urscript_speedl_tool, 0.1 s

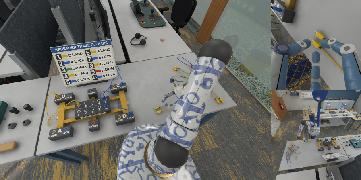R 197 705 408, -69 70 -17, 69 71 16, 24, tips 0 -20 147, 17 10 147, -17 9 146. Base. Camera 1583, 0 81 58, 100 0 0

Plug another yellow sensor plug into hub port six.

speedl(in_tool([-0.002, 0.053, 0.072, 0.00, 0.00, 0.00]), a=5)
rq_move(212)
set_thumb([0.000, 0.000, 0.000])
set_index([0.000, 0.000, 0.000])
set_middle([0.000, 0.000, 0.000])
set_base([0.000, 0.000, 0.00])
